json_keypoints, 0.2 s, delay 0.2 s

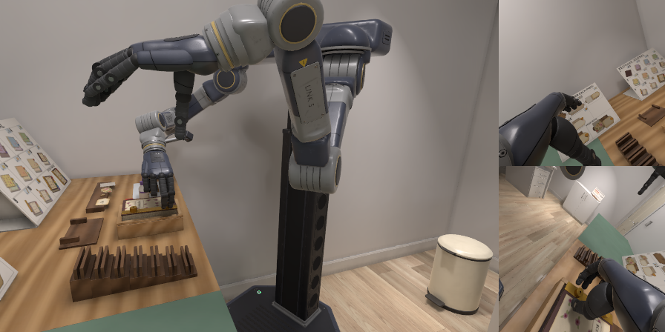R 428 -86 80, 4 9 -100, 37 92 10, 25, tips 16 26 125, 24 67 125, 6 66 125, -10 40 66, -21 39 59. L 599 177 338, 20 -45 -87, -73 52 -44, 96, tips 15 12 123, 21 -106 124, 4 -106 125, -13 -107 122, -28 -104 102. Base. Camera 781 568 371, -69 -67 -25, -70 71 2
{"right": {"points": [423.3, -96.4, 199.6, 419.9, -107.0, 78.0, 436.7, -65.2, 82.3], "thumb": [16.0, 26.1, 124.9], "index": [23.8, 66.5, 125.4], "middle": [6.4, 66.4, 125.0], "ring": [-9.6, 40.1, 65.9], "little": [-21.0, 39.4, 59.2]}, "left": {"points": [574.6, 231.3, 442.1, 556.4, 207.0, 312.3, 641.6, 147.1, 363.4], "thumb": [15.0, 12.0, 123.1], "index": [21.1, -105.6, 124.2], "middle": [4.0, -106.2, 125.3], "ring": [-12.6, -106.9, 121.5], "little": [-28.1, -104.4, 102.2]}, "base": [0.0, 0.0, 0.000]}

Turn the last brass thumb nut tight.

{"right": {"points": [431.9, -98.9, 200.1, 433.2, -108.5, 78.5, 428.3, -64.9, 83.0], "thumb": [14.7, 27.6, 123.9], "index": [23.8, 66.4, 125.4], "middle": [6.3, 66.3, 125.1], "ring": [-9.6, 40.0, 65.8], "little": [-21.1, 38.6, 59.9]}, "left": {"points": [575.0, 231.4, 441.9, 556.8, 207.3, 312.1, 642.0, 147.3, 363.2]}, "base": [0.0, -0.1, 0.000]}
